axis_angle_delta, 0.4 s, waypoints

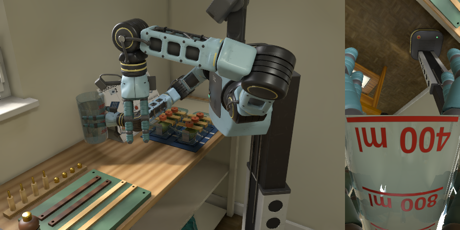R 605 -326 206, 90 -44 -2, 44 90 0, 112, tips 19 -63 131, 19 65 130, -19 66 130, -19 -65 130. L 386 338 465, 0 0 -100, 0 -100 0, 112, tips 19 66 131, 19 -66 131, -19 -66 131, -19 66 131. Base. Camera 363 1085 824, -8 -91 -41, -100 9 -2

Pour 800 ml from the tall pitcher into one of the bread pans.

right position: -5.1 4.3 4.5; rotation: -0.04 -0.14 0.99 7.5; gripper: 9.7; thumb: -0.1 3.4 0.4; index: 0.0 -4.9 0.3; middle: 0.0 -4.9 0.3; ring: 0.0 4.8 0.3
left position: -0.1 0.0 0.0; rotation: -0.19 -0.98 0.05 0.2
base: 0.0 0.0 0.0
